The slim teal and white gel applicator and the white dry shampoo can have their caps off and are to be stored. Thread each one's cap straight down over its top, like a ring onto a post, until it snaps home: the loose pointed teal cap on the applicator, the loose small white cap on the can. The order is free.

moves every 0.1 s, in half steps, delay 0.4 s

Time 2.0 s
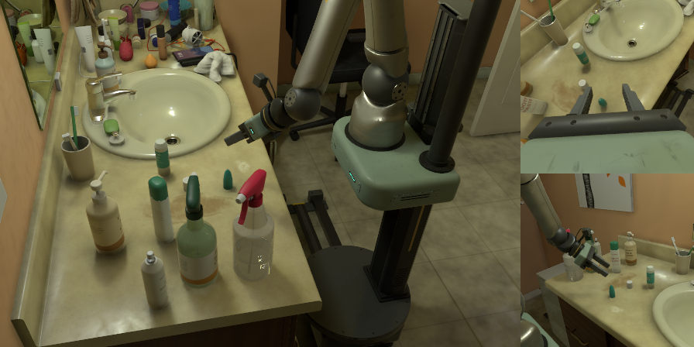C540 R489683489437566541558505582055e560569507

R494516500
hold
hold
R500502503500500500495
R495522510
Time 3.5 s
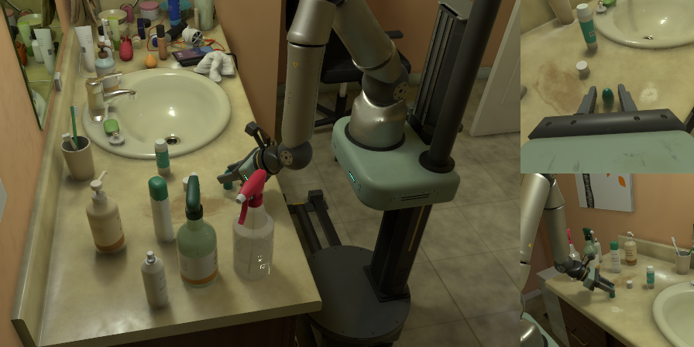C540 R482708486430560539549500587039e534586489

hold
hold
hold
hold
R496474501
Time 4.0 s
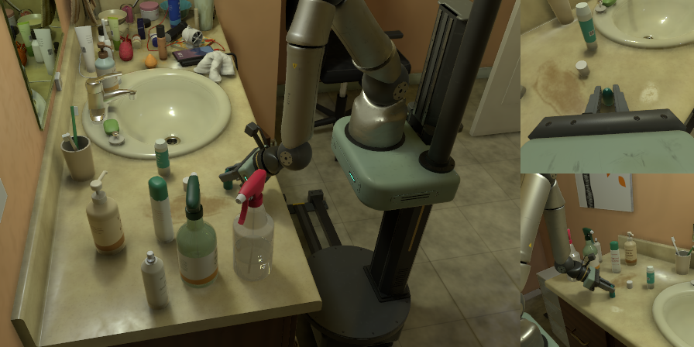C540 R482708486430560539549500587020e534587489

R490448504500498500500
R476428509500496500500
R457418512500492500500
R447414516500490500500
R441416518500490500500
R430428521500490500500
R420440525500490500500
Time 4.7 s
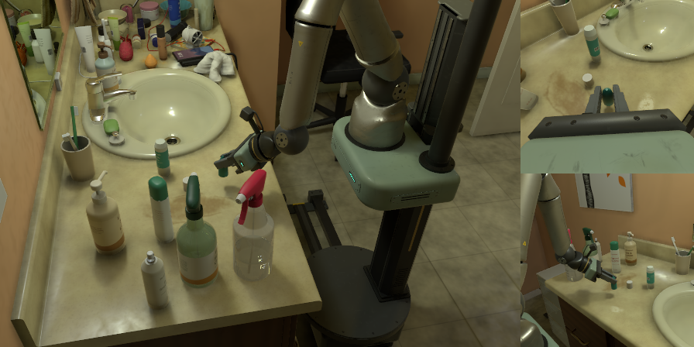C540 R478696487430560537547500588020e540580495

R411462527500490500500
R409482528499492501500
R417498524499492501500
R432506521501494501500
R451518515501496501500
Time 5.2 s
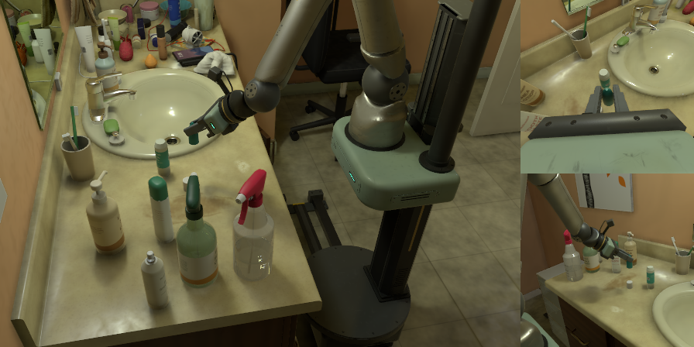C540 R459676493427561531538500592020e551572508

R468524510
R486516505
hold
hold
R501504499
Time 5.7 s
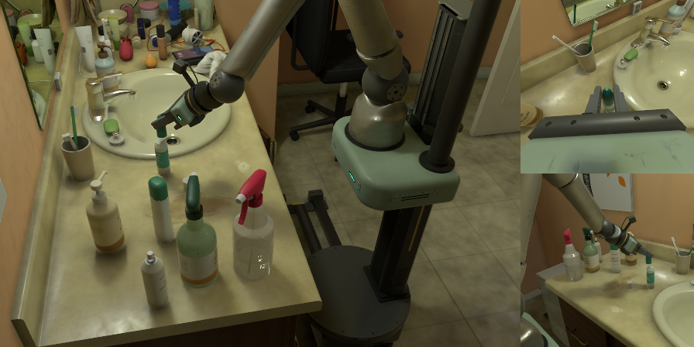C540 R440678498425560527533500594020e541576509

R503508497
R501508499
R500508500
R500510500
R500510500
R500512500
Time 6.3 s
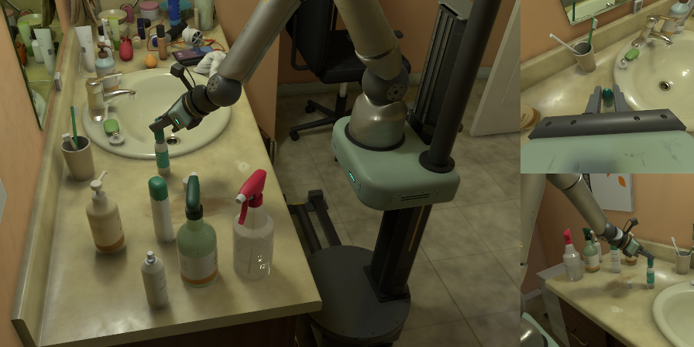C540 R439680498425560526533500594020e539577509

R500516500
R499522501
R499528501
R499528501499500496500
hold
